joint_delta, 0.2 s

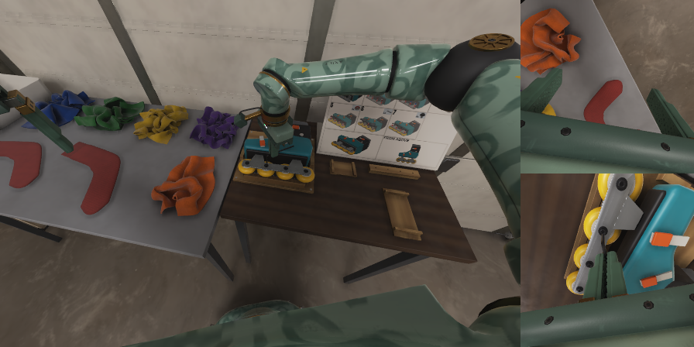R joints 106 24 -106 89 -114 93 -69, 532 -112 919, 4 -4 -100, 96 27 2, 3. L joints 146 66 -116 118 155 -121 117, 398 320 1108, 0 0 -100, -45 89 0, 110. Torso joints 288. Base. Camera 160 -12 1316, 60 -10 -80, -16 -99 0

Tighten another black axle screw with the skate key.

R493497498499496495506497 L500500500500500500501500 B500500500
